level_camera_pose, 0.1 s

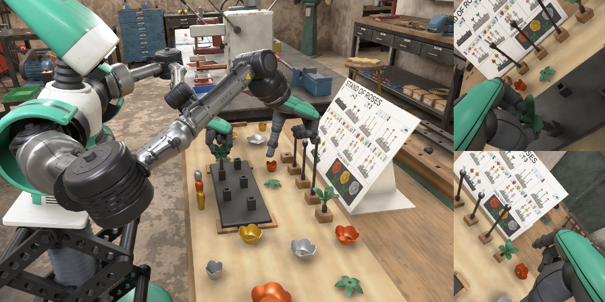R 132 340 711, 1 100 1, 89 -1 46, 72, tips 15 -12 123, 15 106 124, 6 44 75, -10 40 66, -22 39 59. L -36 480 964, 1 100 7, -99 2 -15, 0, tips 16 -36 123, 16 -56 125, 6 -45 63, -10 -43 56, -22 -42 51. Base. Camera 598, -2 44 90, 100 4 0
R533585428501600501589499546072t500500500i500500500m500500500r500500500l500500500 L491620491501600507401502485000t500500500i500500500m500500500r500500500l500500500 B500500500

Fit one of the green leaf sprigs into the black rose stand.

Rm500499499 L491623491t501492497i501508498
